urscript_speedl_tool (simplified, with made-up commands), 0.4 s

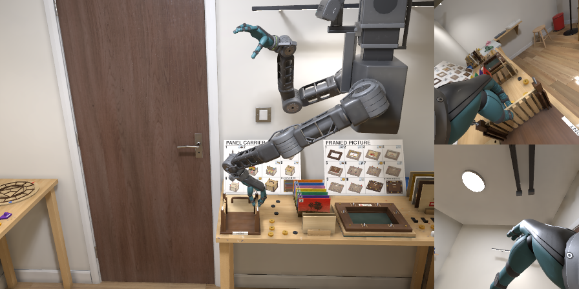R 113 158 1579, -70 34 -63, -48 -88 5, 96, tips 15 -12 123, 21 106 124, 4 106 125, -13 107 122. L 158 884 1579, 4 100 -3, -99 4 12, 8, tips 14 -36 125, 21 -59 126, 4 -58 126, -12 -58 122. Base. Camera 992, -1 35 94, 100 3 0

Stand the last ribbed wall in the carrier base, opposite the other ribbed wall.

right: speedl(in_tool([0.000, 0.000, 0.000, 0.00, 0.00, 0.00]), a=5)
right: rq_move(0)
right: set_thumb([0.000, 0.000, 0.000])
right: set_index([0.000, 0.000, 0.000])
right: set_middle([0.000, 0.000, 0.000])
right: set_ring([0.000, 0.000, 0.000])
left: speedl(in_tool([-0.001, -0.001, 0.019, 0.00, 0.00, 0.00]), a=5)
left: rq_move(255)
left: set_thumb([0.000, 0.000, 0.000])
left: set_index([0.000, 0.000, 0.000])
left: set_middle([0.000, 0.000, 0.000])
left: set_ring([0.000, 0.000, 0.000])
set_base([0.000, 0.000, 0.000])
